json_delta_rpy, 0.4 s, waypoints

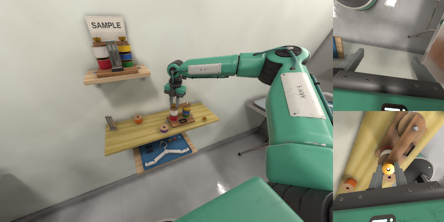R 624 -271 129, -1 1 -100, -75 -66 0, 26. L 365 437 175, 0 0 -100, 0 100 0, 110. Base. Head -21 38. Camera 135 -30 510, 73 -29 -62, -36 -93 0

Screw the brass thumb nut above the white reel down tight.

{"right": {"position": {"x": 0.1, "y": 0.0, "z": 0.2}, "rotation": {"roll": 0.0, "pitch": 0.1, "yaw": -0.5}, "grip": 0.35}, "left": {"position": {"x": 0.0, "y": -0.1, "z": 0.1}, "rotation": {"roll": 0.0, "pitch": -0.1, "yaw": 0.0}}, "base": {"forward": 0.1, "left": 0.1, "turn_left": 0.0}, "head": {"pan": 0.1, "tilt": 0.0}}
